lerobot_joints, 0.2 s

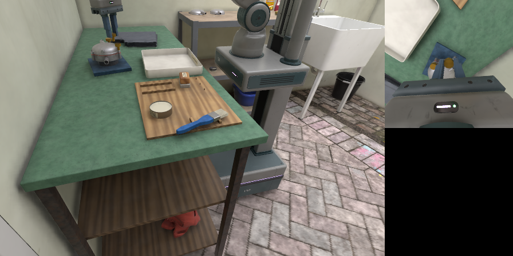R joints 6 37 7 78 -5 65 -136, 651 -16 988, 0 -1 -100, 67 75 -1, 23. Torso joints 495. Base. Camera 579 916 1195, -22 -77 -60, -97 26 3
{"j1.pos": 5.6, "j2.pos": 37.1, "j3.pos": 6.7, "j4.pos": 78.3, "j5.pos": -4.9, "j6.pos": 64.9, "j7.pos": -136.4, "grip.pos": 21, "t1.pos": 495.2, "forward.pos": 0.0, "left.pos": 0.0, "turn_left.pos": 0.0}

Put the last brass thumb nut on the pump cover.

{"j1.pos": 9.5, "j2.pos": 46.6, "j3.pos": 9.9, "j4.pos": 61.9, "j5.pos": -8.0, "j6.pos": 72.0, "j7.pos": -153.4, "grip.pos": 0, "t1.pos": 495.2, "forward.pos": 0.0, "left.pos": 0.0, "turn_left.pos": 0.0}
